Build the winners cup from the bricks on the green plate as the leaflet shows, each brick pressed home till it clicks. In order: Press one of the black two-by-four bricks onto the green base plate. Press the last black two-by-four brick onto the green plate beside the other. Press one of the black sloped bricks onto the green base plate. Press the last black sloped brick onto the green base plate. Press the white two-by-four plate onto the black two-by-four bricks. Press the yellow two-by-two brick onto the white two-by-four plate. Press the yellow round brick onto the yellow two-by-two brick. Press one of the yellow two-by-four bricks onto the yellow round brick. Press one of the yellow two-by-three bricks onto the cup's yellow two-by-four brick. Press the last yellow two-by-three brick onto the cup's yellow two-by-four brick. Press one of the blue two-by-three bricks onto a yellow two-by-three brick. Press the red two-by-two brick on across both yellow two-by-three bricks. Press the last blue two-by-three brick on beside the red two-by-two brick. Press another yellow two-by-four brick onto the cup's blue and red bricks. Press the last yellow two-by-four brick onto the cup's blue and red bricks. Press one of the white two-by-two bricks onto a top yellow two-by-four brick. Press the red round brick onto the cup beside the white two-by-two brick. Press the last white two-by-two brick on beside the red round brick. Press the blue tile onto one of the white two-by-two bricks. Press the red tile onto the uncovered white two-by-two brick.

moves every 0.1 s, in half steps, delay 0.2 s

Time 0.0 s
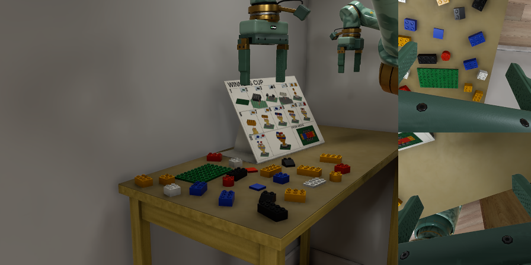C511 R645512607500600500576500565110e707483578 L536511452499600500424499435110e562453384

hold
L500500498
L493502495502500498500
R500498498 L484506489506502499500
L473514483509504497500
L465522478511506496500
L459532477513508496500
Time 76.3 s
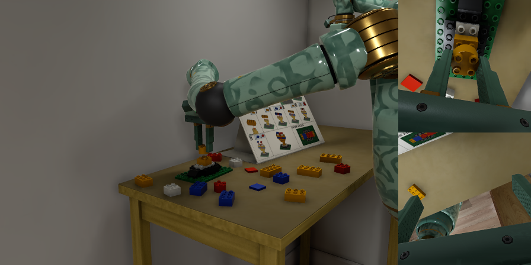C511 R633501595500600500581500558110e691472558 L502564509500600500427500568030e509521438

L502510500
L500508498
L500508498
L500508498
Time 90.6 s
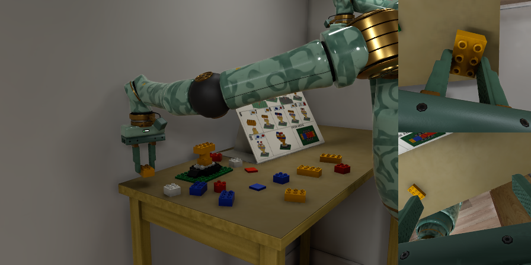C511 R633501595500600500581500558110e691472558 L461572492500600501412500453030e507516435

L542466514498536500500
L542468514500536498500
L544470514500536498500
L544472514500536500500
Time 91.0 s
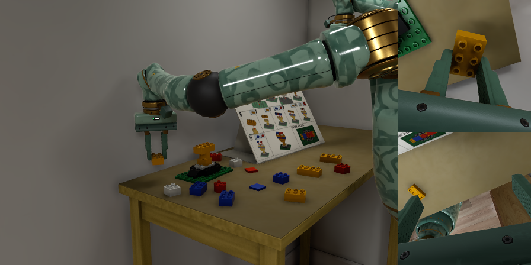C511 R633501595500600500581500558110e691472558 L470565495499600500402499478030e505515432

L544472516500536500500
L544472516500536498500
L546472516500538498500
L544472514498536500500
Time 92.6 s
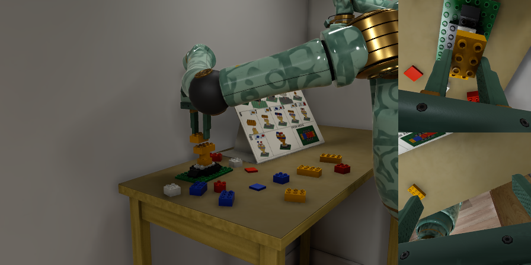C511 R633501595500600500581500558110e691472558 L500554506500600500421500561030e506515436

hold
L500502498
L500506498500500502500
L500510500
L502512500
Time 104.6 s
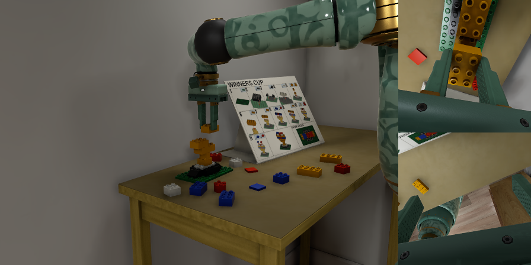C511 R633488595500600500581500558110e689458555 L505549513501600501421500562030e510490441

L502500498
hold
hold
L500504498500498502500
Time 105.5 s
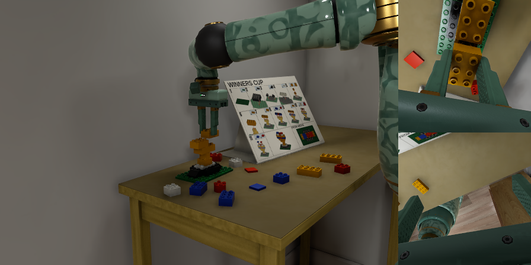C511 R633488595500600500581500558110e689458555 L505553513499600501421499561030e510492441

L499510496
L500510498
L500510500
L500508500
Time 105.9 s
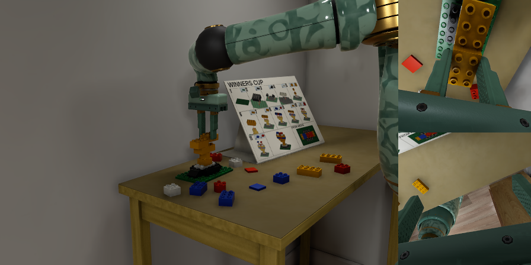C511 R633488595500600500581500558110e689458555 L505555512499600501421499561030e510493440

L500508498
L499510496
L499514496
L497518495498500500500
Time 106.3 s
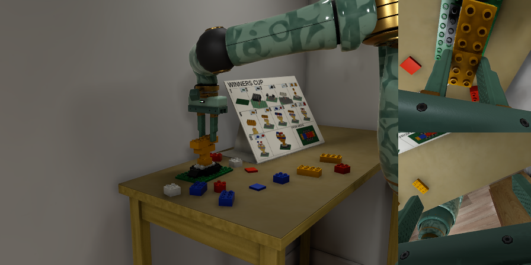C511 R634488595500600500581500558110e689457555 L505557512499600501421499561030e510494440

L497522493496500499500
L495520493
L495522493
hold
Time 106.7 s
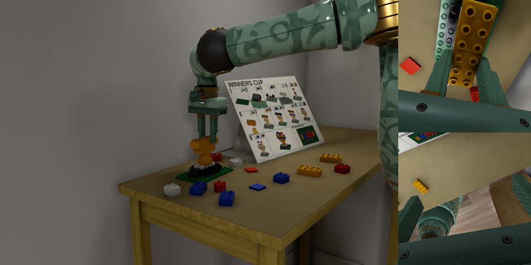C511 R634488595500600500581500558110e689458555 L505558512500600501421499561030e510494440

hold
L497510495
L500500500500500502513
L500498500
hold
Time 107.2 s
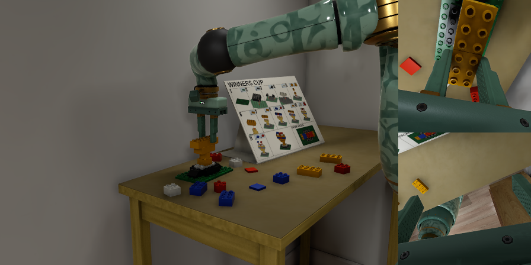C511 R634488595500600500581500558110e689458555 L505558512500600501421499561030e510494441

hold
L500496498
L500484500
L500472498
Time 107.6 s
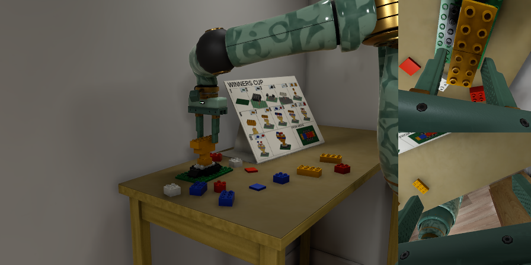C511 R633488595500600500581500558110e689458555 L505557512499600501421499561043e510494440

L500470488500498500500
L496474475500494500500
L493482458500492498500
L492490444500490498500
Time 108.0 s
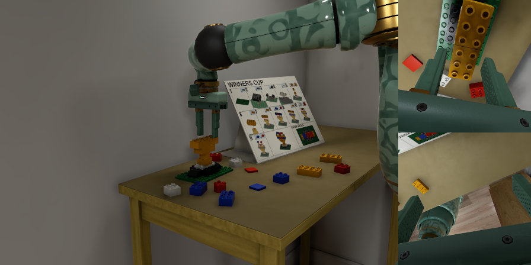C511 R633488595500600500581500558110e689457555 L505553512499600501421499561043e509492439

L490496431500488500500
L487498423500488500500
L488500429498490500500
L490504439498490498500
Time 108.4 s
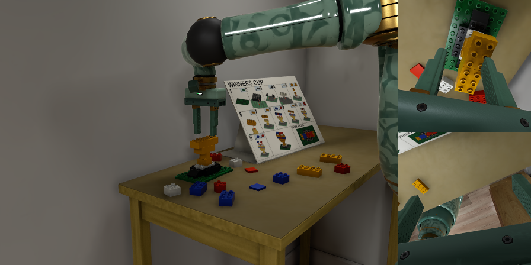C511 R633488595500600500581500558110e689458555 L503550500499600501416498555043e505490427

L494508452498492498500
L495510459500494500500
L494514462500494500500
L494520464500492500497
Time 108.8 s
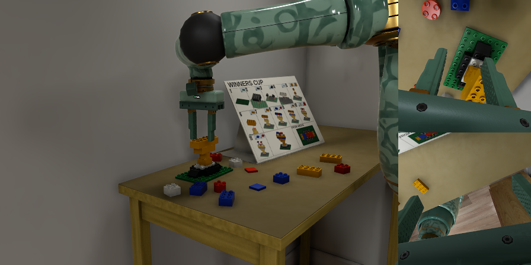C511 R633488595500600500581500558110e689458555 L500551487499600501413499548043e503489414

L495526469500492500500
L497528473500494500500
L498532477500494500500
L497536481500494500500
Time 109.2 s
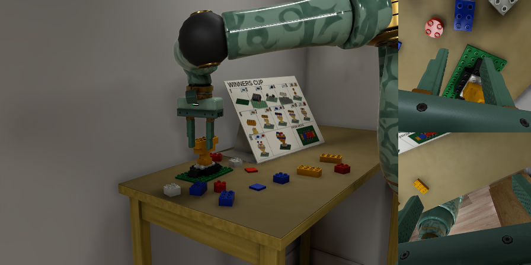C511 R633488595500600500581500558110e689458555 L499555479499600501410499544040e503490407

L497542485498492500500
L498544487500492500500e500508500
L499544492500492500500
L501538496500494500500
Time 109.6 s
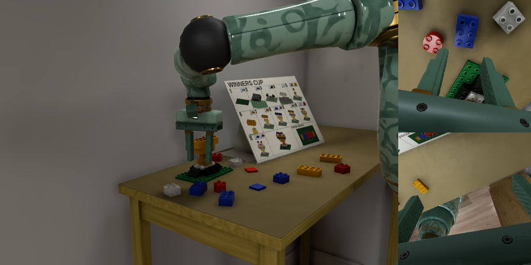C511 R633488595500600500581500558110e689458555 L498563475499600500408499539040e504493405

L500528498500496500500
L500518498
hold
hold
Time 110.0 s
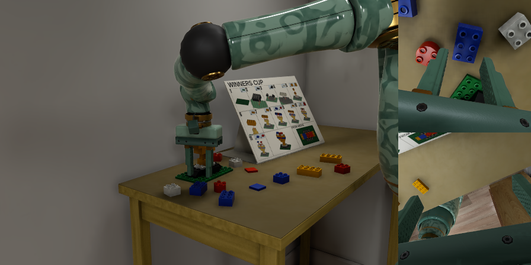C511 R633488595500600500581500558110e689458555 L498572474499600500406499535040e504495405

hold
L500508500500498500500
L500520502
L500526502500498500500
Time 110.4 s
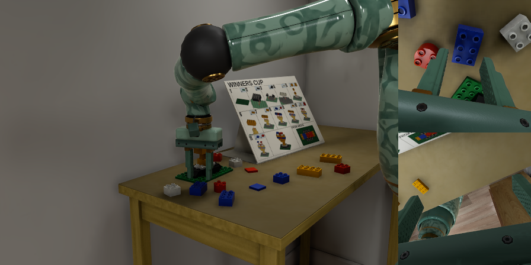C511 R633488595500600500581500558110e689458555 L498573474499600500406499535040e504496405

L500528500
L500520498
L500512498
hold
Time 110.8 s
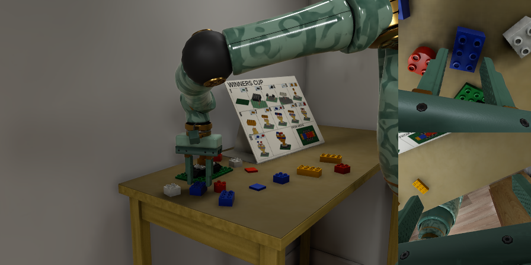C511 R633488595500600500581500558110e689458555 L498578474499600500406499533040e505498407

hold
L500498500502500500460
hold
hold
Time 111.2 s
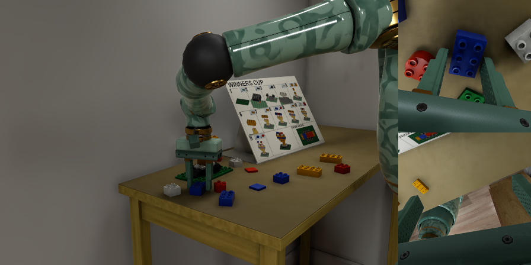C511 R633488595500600500581500558110e689458555 L498580474499600500406499533040e505499407

hold
L502498500
L502484500500502500500
L500468500500504500500
L500454500500506500500
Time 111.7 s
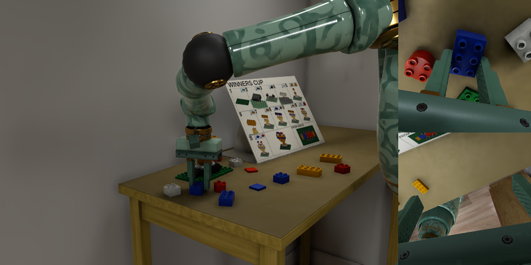C511 R633488595500600500581500558110e689458555 L498580474499600501406499533030e505499407

L500450502498508500500
L499446506498510500500
L500446510500510500500
L502448514500510500500
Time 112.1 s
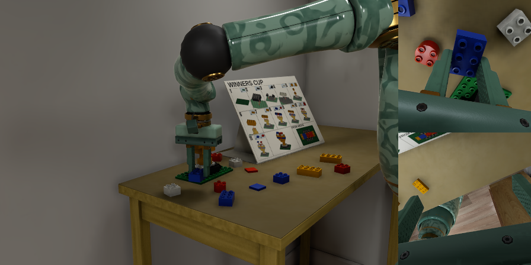C511 R633488595500600500581500558110e689458555 L498570475499600500408499538030e504495405

L499454518500510500500
L498460522500508500500
L500464524500508500500
L499466526500508500500
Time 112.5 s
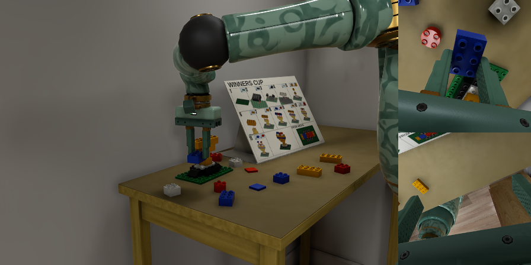C511 R633488595500600500581500558110e689458555 L498559478499600501411499545030e503492407

L499470528500508500500
L500474535500508500500
L501476539500508500500
L498476546500510502500
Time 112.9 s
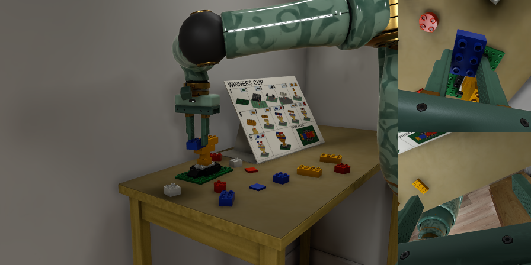C511 R633488595500600500581500558110e689458555 L498552484499600501414499550030e503490412

L499476555500510502500
L498480557500510500500
L499486551500510500500
L499498538502510500500
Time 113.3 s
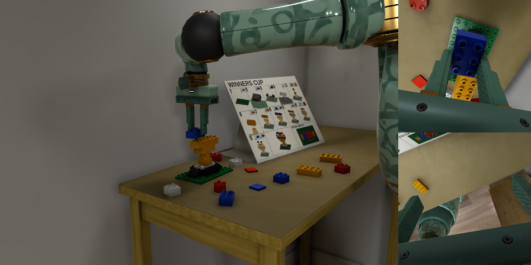C511 R633488595500600500581500558110e689458555 L497547496499600500418499557030e504488422

L502508525
L502514513
L500512502500502502500
L500508498
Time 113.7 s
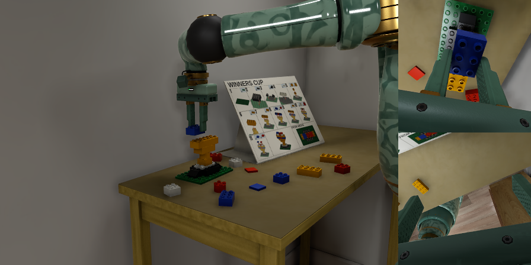C511 R633488595500600500581500558110e689458555 L497547503500600501421499561030e506489431

L500502498500500500500
hold
hold
L502502500
L502506502498500502500
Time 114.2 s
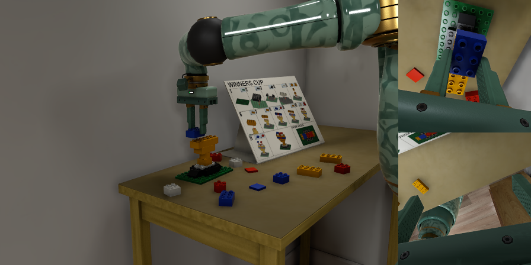C511 R633488595500600500581500558110e689458555 L497549503499600500421499562030e506490431

L502512500
L502514500
L500512498
L500508498
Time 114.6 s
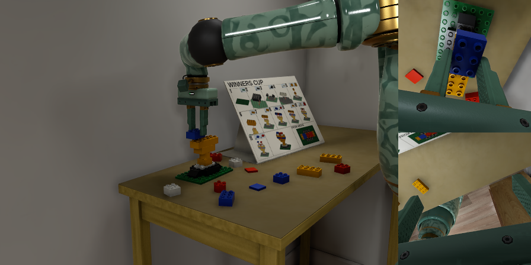C511 R633488595500600500581500558110e689458555 L497551504499600499421499562030e506490432

L502512498
L502516500
L502518500
hold
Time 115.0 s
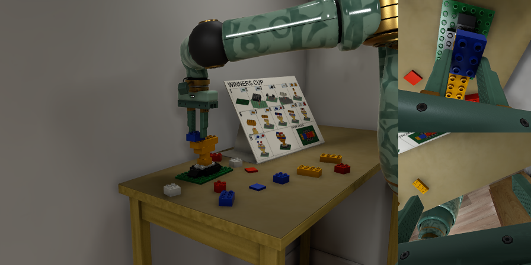C511 R634488595500600500581500558110e689458555 L497552504498600500421499561030e507491432

hold
L502506498
L500498498
L500494498500500500500
L500492498
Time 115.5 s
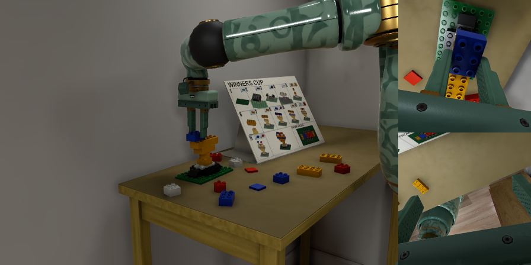C511 R634488595500600500581500558110e689458555 L497552504498600500421499562030e507491432

hold
hold
hold
hold
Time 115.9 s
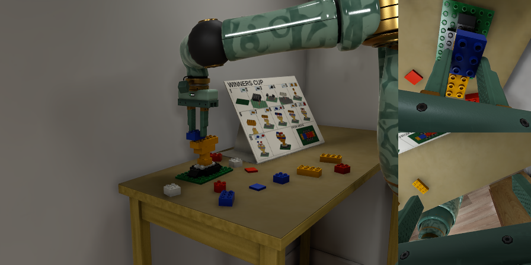C511 R634488595500600500581500558110e689458555 L498551503498600500421499562030e506491432

L500500498502498498500
hold
L500502498
L500506498
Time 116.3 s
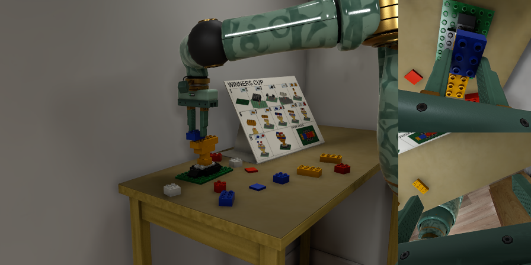C511 R633488595500600500581500558110e689458555 L497551503499600500421499561030e506491432

L500508498
L500510500
L502512500498502498500
L502512500
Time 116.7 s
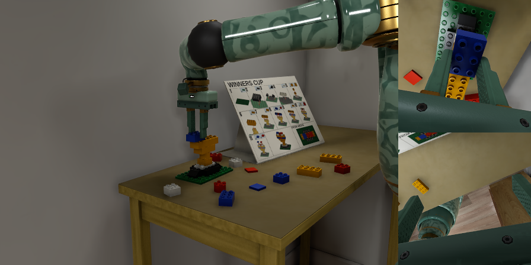C511 R633488595500600500581500558110e689458555 L497552503499600501421499561030e506491431

L502512500500500500500
hold
hold
L502516500
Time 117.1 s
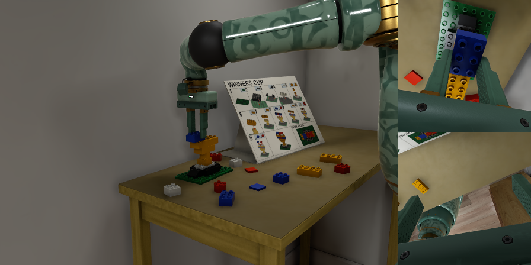C511 R634488595500600500581500558110e689458555 L497552503499600500421499561030e507492432

L504518501498500498500
L504518503
L504518503
L504520501
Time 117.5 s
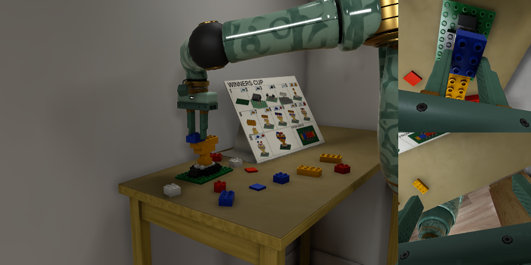C511 R634488595500600500581500558110e689458555 L497553503499600500421499561030e507492432

hold
hold
L502510500
L500500498500500500513
L500498498
